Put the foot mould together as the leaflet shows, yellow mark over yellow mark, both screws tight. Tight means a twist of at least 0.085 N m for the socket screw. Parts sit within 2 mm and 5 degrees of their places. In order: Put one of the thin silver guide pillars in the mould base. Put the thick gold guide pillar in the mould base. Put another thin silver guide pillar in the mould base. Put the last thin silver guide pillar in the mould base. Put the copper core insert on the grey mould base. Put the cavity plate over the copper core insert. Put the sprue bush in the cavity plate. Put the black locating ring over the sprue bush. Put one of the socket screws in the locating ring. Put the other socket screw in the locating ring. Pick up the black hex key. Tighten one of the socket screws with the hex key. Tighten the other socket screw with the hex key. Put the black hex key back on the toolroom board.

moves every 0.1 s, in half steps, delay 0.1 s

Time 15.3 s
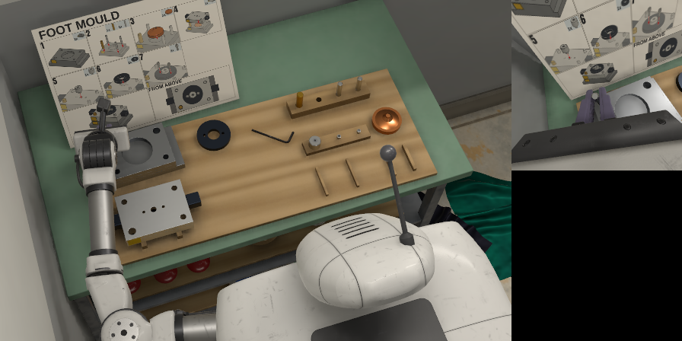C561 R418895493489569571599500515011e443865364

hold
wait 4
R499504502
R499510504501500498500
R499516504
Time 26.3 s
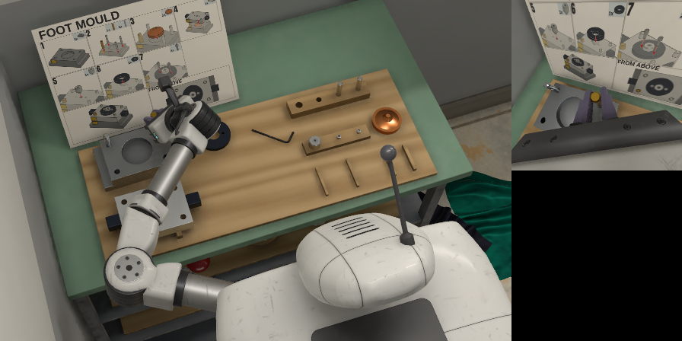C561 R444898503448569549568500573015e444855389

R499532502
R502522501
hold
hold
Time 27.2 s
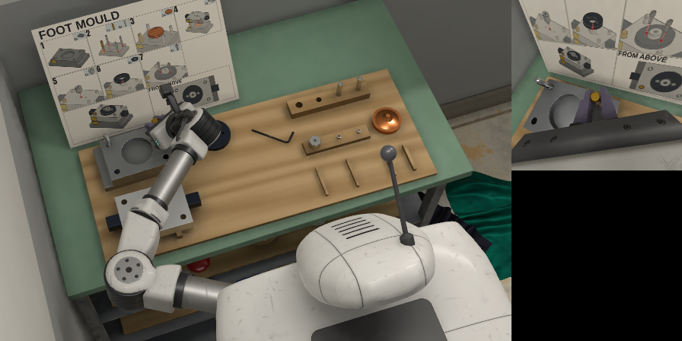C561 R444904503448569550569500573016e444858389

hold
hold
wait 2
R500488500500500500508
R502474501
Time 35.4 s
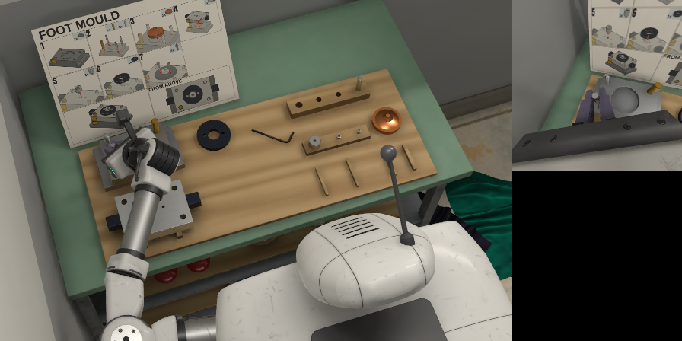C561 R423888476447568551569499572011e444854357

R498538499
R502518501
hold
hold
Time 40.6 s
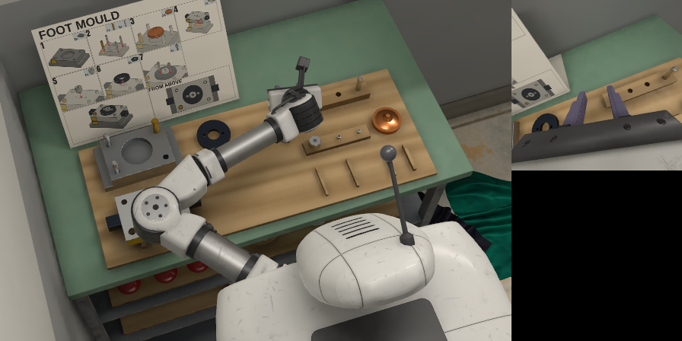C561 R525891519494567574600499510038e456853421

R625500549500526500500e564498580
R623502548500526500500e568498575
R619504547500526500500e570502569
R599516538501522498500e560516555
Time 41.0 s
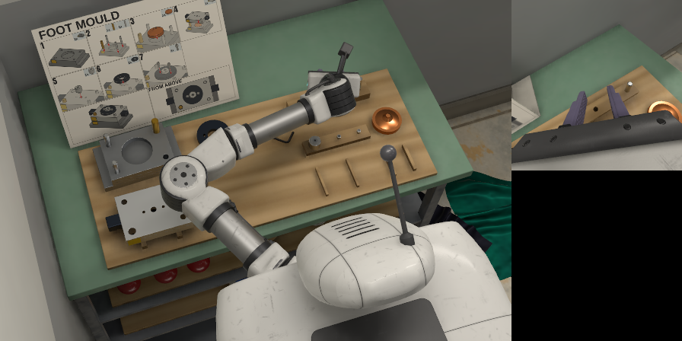C561 R550891528506567574600499492038e469853438

R572530530501516498500e541520536
R537536516
R513530504
R502516501
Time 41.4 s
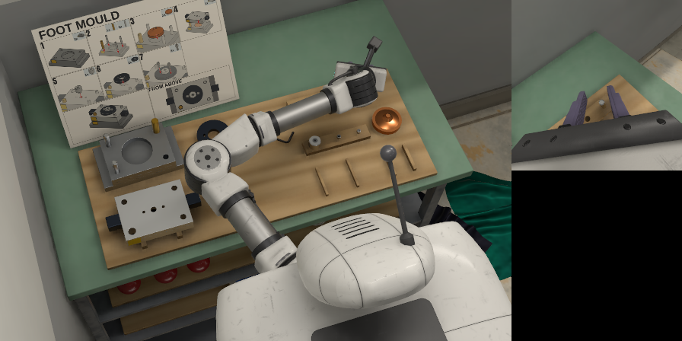C561 R566896535515567572598499481038e479856446

hold
hold
hold
hold
R500510500
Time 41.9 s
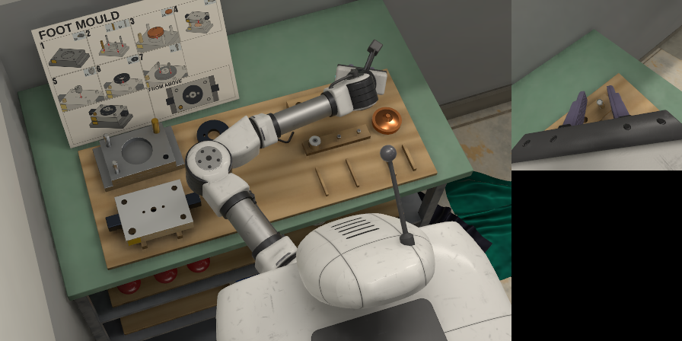C561 R566898535515567573598499481038e479858446

R500520500502502501500
R500536500
R500546500
R500542500
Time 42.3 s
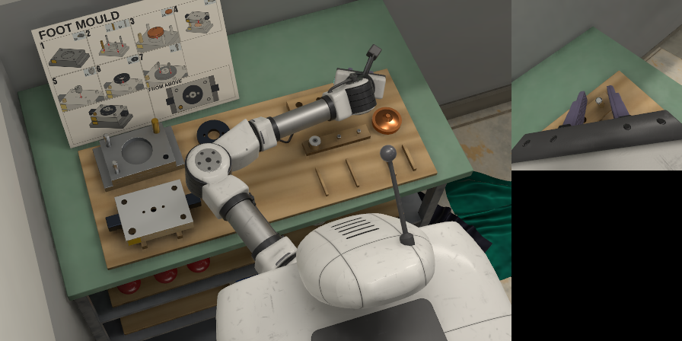C561 R566903535516566573598499480038e479860446

R500530500
R500514500
hold
hold
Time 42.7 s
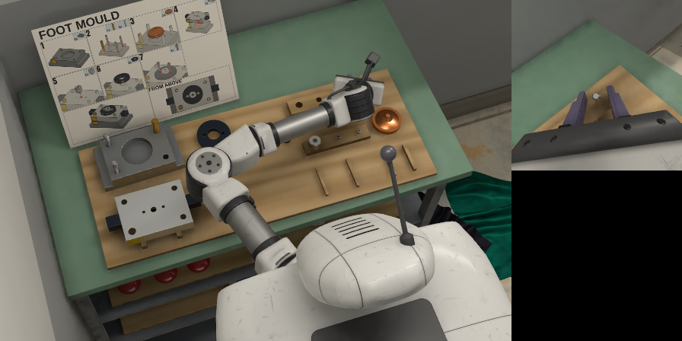C561 R566908535516566573598499480038e479864446

hold
R500500500499500502462
hold
hold
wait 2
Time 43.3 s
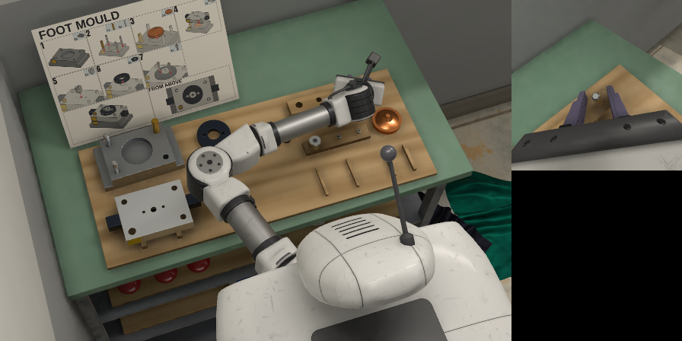C561 R566909535515567573598500480029e479864447

hold
hold
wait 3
R500488500
R500474500
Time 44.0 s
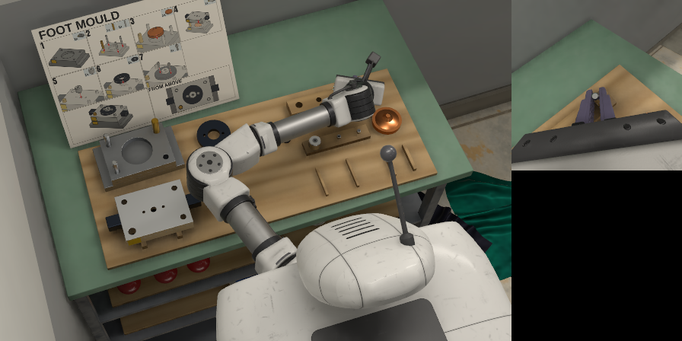C561 R566909535515567573598500480011e479864447

R500448500
R496426499e499456497
R480412491500496500500e489444488
R457412482501492498500
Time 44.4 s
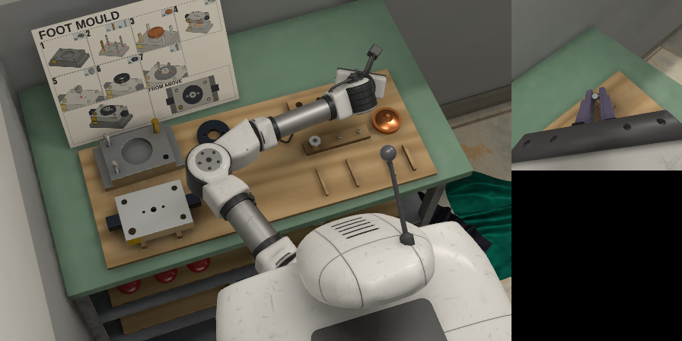C561 R566900535515567573598500480011e479859446

R424440467501484498500
R396468458500478500500
R381490451500474500500
R378494450500474500500e431490421
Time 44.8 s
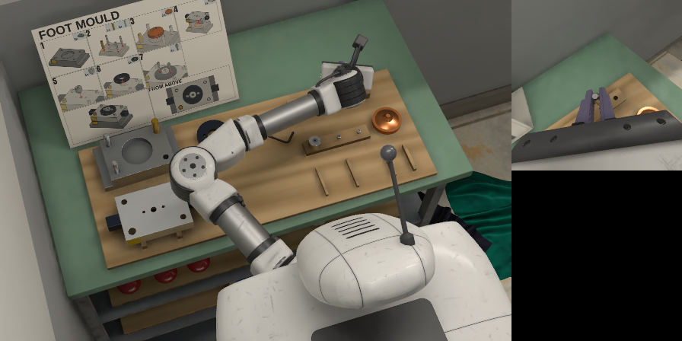C561 R552887529508566574599499489011e470852438

R376496449500474500500
R374496448499474502500
R374496448499474502500
R374496448500474500500
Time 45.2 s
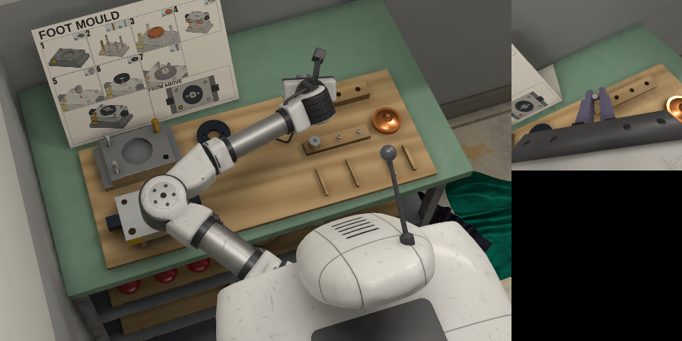C561 R528886519495566575600499507011e457850422

R374496448500474500500e459498407
R376498449498472499500e463494406
R376496447498474499500
R376494447500474500500
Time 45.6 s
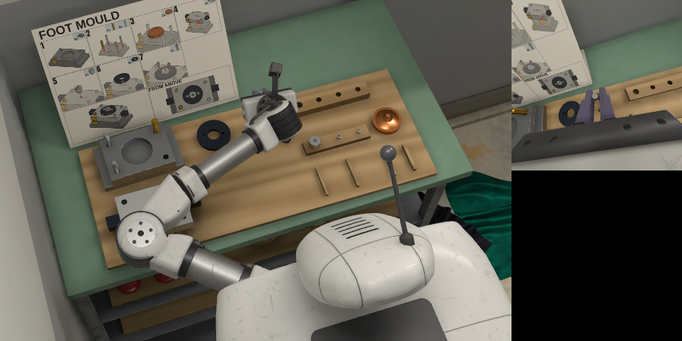C561 R502885508482566573597499525011e448850403

R376494447500474500500
R376496447500472500500
R376496447499474502500
R377496445499474502500e496500417
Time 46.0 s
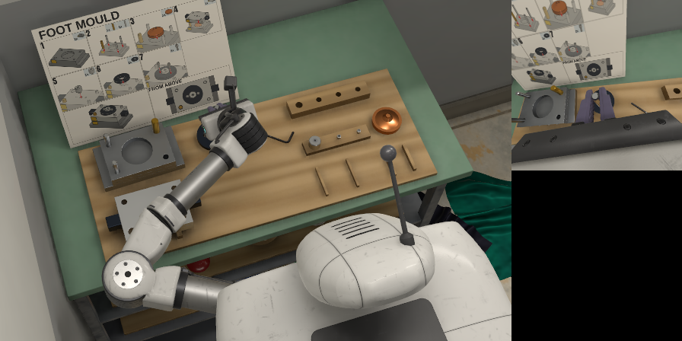C561 R477884498469567568591499542011e444851384

R386504450500476500500e498502422
R401518455500478500500
R434542470500486500500
R465558484500492500500
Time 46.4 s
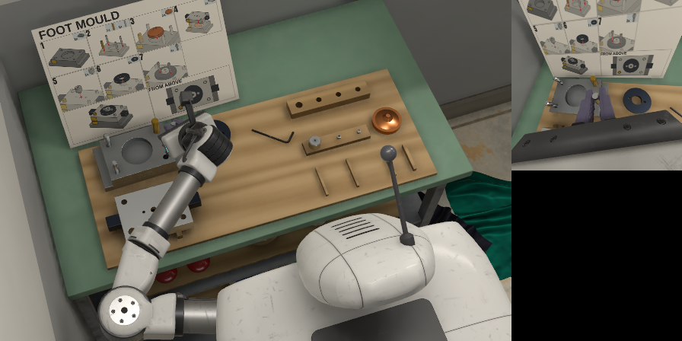C561 R455885488458566562583499556011e443853369

R487554496
R496538499
hold
hold
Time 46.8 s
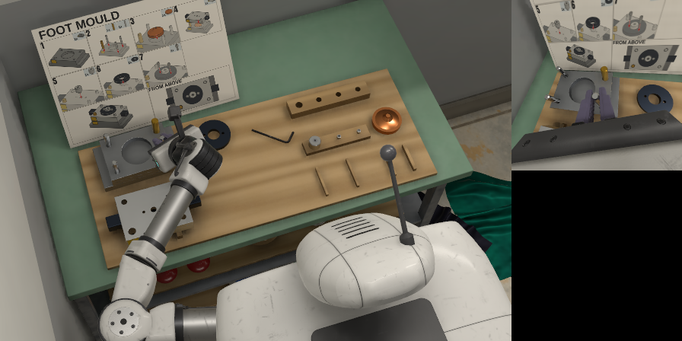C561 R450895486456566561581499559011e443859366

R500500500
hold
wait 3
R501506498
R501512498498498499500
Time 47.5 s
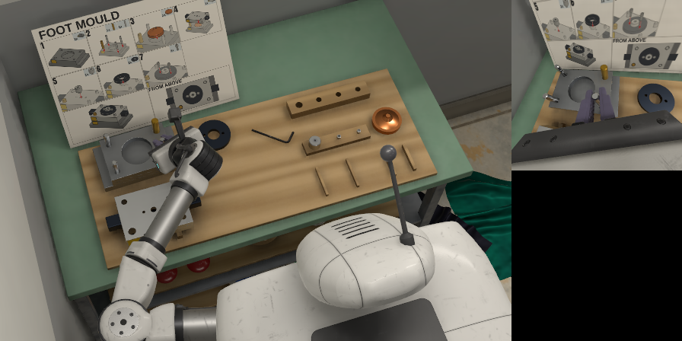C561 R450896486456566561581499559011e443859366

R501518498
R502520501
R500524500
R500528500
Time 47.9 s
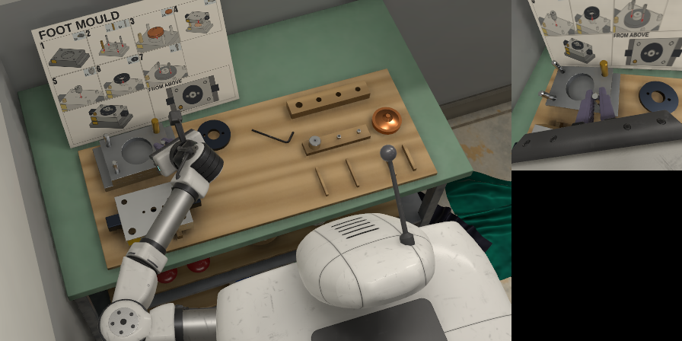C561 R450899486456567560580499560011e443861366

R500528500
R501522498
R501512498
hold
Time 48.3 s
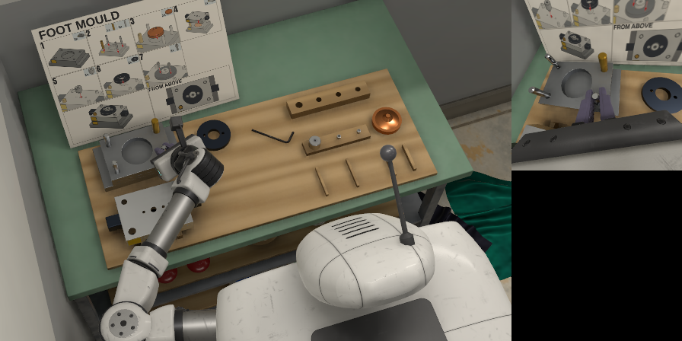C561 R450904485456567560580499560011e443864366

R500504500
hold
hold
R500506500498500499519
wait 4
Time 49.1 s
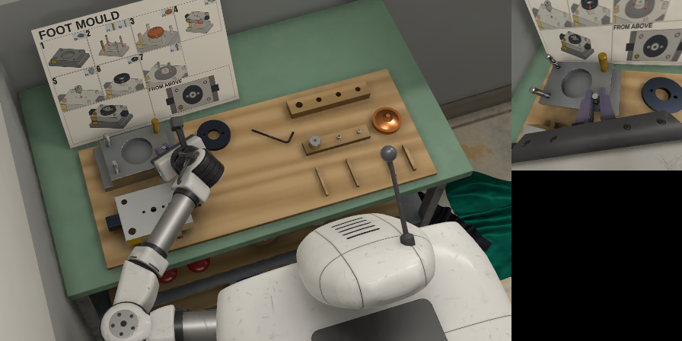C561 R450904485456567560580500560011e443864366

hold
R500498500
hold
hold
R500488500500500500540e499484497
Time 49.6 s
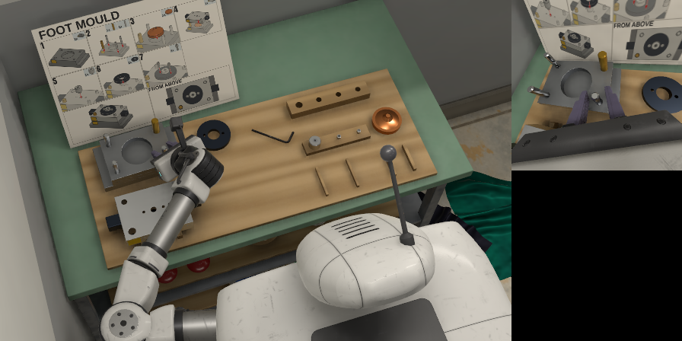C561 R450905485456567559580500560030e443864366

R502470501500500500540
R508444501500502500540
R522428505498504499540
R559442513490510499535
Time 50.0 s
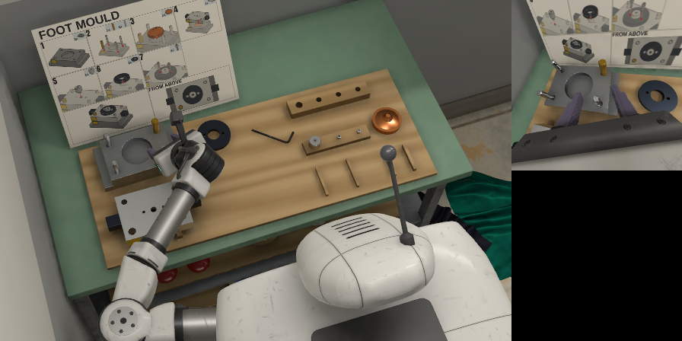C561 R451897486456567560581500559060e443860367

R602470523482516496500
R630498528478522495500
R637510530478522495500e509470602
R638516528477522494500e517474611
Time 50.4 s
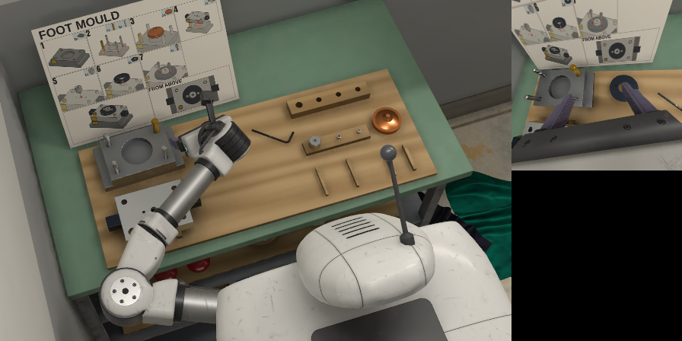C561 R471892490465575556587504549088e443852378

R638516528477522494500e524474613
R636516527477524493500
R636514527477524493500
R636514527477522493500
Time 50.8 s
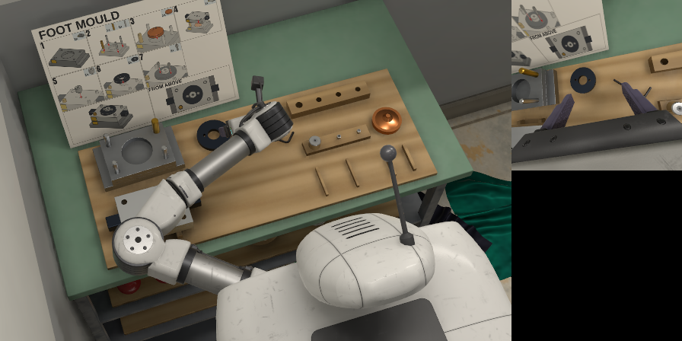C561 R499895495476584548594507534088e448847401

R638514528477522494500
R637514526477524494500
R637512526479524493500
R637512526479522493500
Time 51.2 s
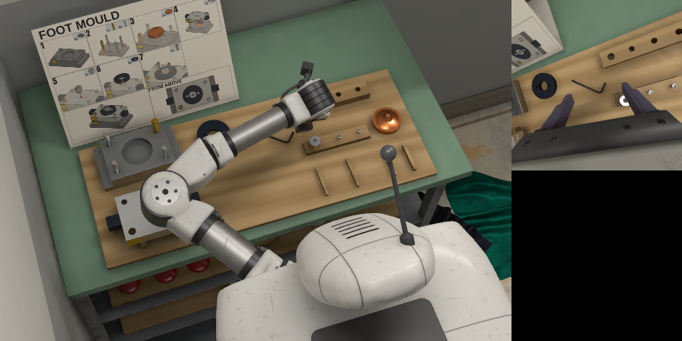C561 R527898501487592537598507517088e459846424

R636512527479522493500
R637512526477524493500
R635514525477524493500
R635512525478524495500
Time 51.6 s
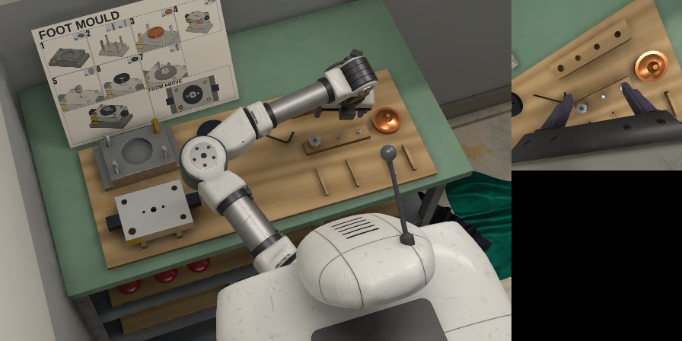C561 R554900506496597523600504501088e477847443

R631514524478522495500
R611524519483518494500
R584536515487514496500
R545538510
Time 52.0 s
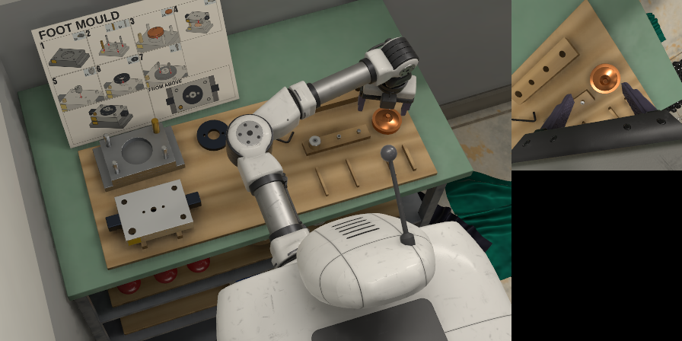C561 R578904510501600509599500487088e499850457

R518532504
R502520501501500498500
hold
hold
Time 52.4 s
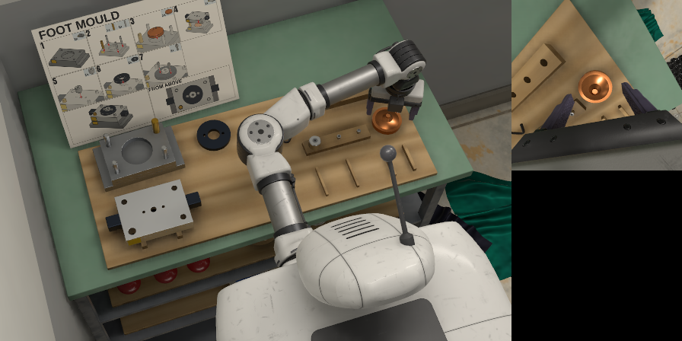C561 R582910511502600507599499484088e504854459

hold
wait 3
R497506501
R497514501e499516502
R496524501
